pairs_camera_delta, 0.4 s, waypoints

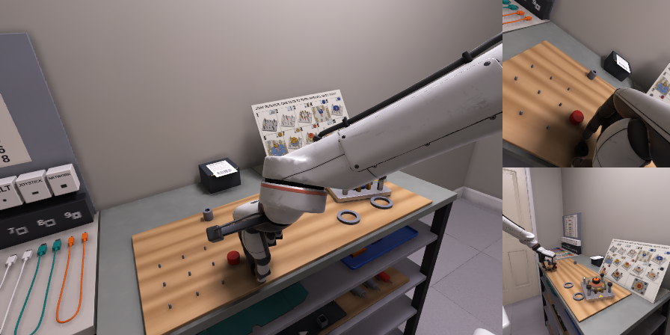R 9 209 564, 8 90 42, -36 -37 86, 19, tips 22 38 177, 22 95 178, 9 61 105, -14 57 94, -30 55 85. Base. Camera 1257, -8 -91 -42

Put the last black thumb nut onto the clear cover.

position x=+1 y=+1 z=+1 rotation rx=+0.0 ry=+0.1 rz=-0.1 grip=-13 thumb thumb_x=+0 thumb_y=+5 thumb_z=-1 index index_x=+0 index_y=-6 index_z=+0 middle middle_x=+0 middle_y=+0 middle_z=+0 ring ring_x=+0 ring_y=+0 ring_z=+0 little little_x=+0 little_y=+0 little_z=+0 | base forward=+0 left=+0 turn_left=+0.0
